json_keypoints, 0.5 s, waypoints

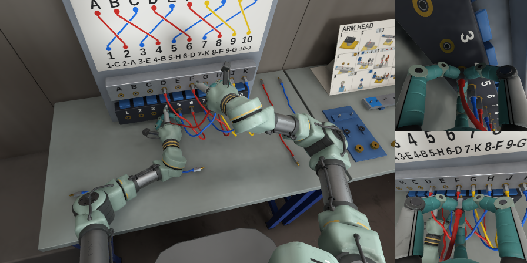R 618 -101 1132, 87 13 -48, -19 -81 -56, 9, tips 0 -15 131, 11 5 131, -11 4 131. L 723 25 918, 99 -8 -6, 7 9 99, 9, tips 0 14 131, 12 -4 131, -10 -4 131. Base. Camera 94 76 1698, 55 -16 -82, -23 -97 3
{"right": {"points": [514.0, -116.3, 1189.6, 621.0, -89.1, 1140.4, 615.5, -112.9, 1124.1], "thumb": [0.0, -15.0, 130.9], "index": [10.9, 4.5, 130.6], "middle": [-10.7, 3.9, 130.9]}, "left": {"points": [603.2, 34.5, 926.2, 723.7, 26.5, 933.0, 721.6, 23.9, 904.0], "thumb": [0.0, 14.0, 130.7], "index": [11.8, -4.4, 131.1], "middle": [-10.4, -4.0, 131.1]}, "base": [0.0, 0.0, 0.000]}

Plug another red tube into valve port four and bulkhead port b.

{"right": {"points": [513.4, -116.3, 1190.1, 619.6, -93.0, 1138.3, 615.9, -109.2, 1127.2], "thumb": [0.0, -7.4, 126.4], "index": [1.8, -2.6, 122.1], "middle": [-2.4, -3.7, 123.9]}, "left": {"points": [602.9, 34.4, 925.9, 723.6, 26.7, 936.1, 720.9, 23.4, 899.7], "thumb": [0.0, 18.6, 130.9], "index": [16.0, -6.6, 131.4], "middle": [-14.3, -6.4, 131.3]}, "base": [-0.5, 0.1, 0.001]}
